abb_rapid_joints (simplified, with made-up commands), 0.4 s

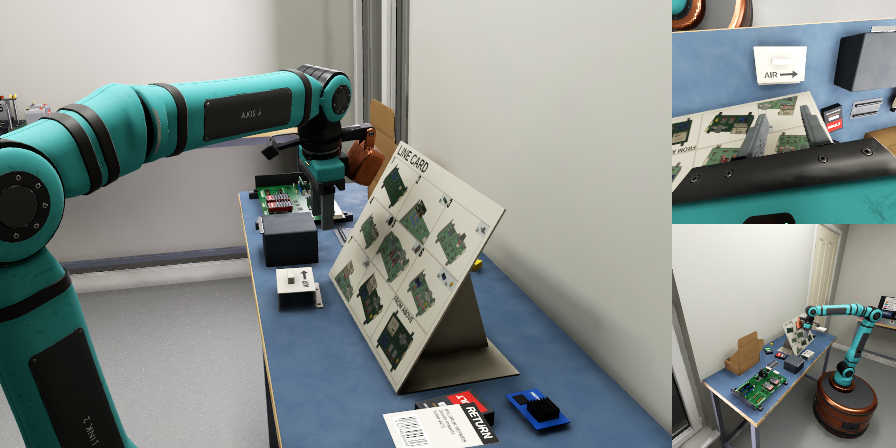R joints -58 -15 107 6 80 34, 295 415 1025, -2 17 -98, -38 91 17, 45. Base. Camera 399 -696 1422, -7 94 -35, 100 6 -2
MoveAbsJ [-57.6,-14.5,107.2,6.5,79.7,34.3], v10, fine, tool0;
g_MoveTo 45.0;
Set_base [0.0,0.0,0.0];

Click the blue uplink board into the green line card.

MoveAbsJ [-42.8,-21.3,112.0,7.8,80.7,39.9], v300, fine, tool0;
Set_base [0.0,0.1,0.0];
